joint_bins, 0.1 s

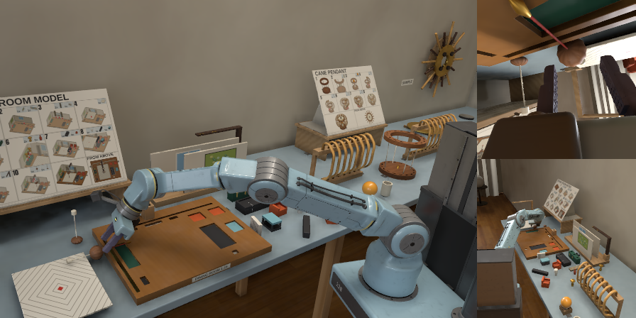R joints 11 65 -27 47 46 51 112, 835 -230 36, 63 5 -77, -8 100 0, 46. Torso joints 370. Base. Camera 794 752 702, -29 -87 -40, -96 29 7

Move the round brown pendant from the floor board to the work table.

128 129 128 127 128 129 128 163 128 128 128 128
